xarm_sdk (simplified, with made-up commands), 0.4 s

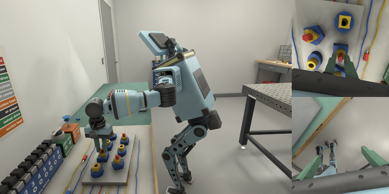R 307 -303 331, 0 0 -100, 0 -100 0, 110. L 152 770 71, 0 0 -100, 94 35 0, 22. Base. Camera -337 1185 528, 48 -81 -33, -87 -49 -4
right.set_servo_cartesian([307.1, -302.9, 331.1, -179.8, 0.0, 0.0])
right.set_gripper_position(850)
left.set_servo_cartesian([152.0, 769.5, 70.6, -179.8, 0.1, 110.8])
left.set_gripper_position(170)
base.move(0.0, 0.0, 0.0)

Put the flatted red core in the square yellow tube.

right.set_servo_cartesian([307.2, -302.8, 331.1, -179.8, 0.0, 0.0])
left.set_servo_cartesian([161.6, 757.6, 103.5, -180.2, 0.0, 108.4])
left.set_gripper_position(208)
